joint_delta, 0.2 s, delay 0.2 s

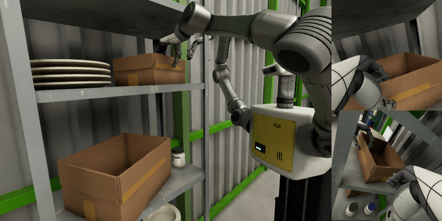R joints 15 129 61 92 129 -110 44, 293 -359 624, 8 7 -99, 100 2 8, 104, tips 9 -10 133, 25 112 135, 7 113 135, -11 113 131. L joints 126 45 -66 88 115 -47 43, 536 -168 577, -7 -56 -83, -63 67 -40, 38, tips 14 -24 134, 25 -78 135, 7 -78 135, -11 -78 131. Torso joints 886. Camera 747 580 479, -23 -96 -16, -97 24 -4

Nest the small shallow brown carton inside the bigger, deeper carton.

R498501499500500502499500 L548510439554428543652501t500500500i500500500
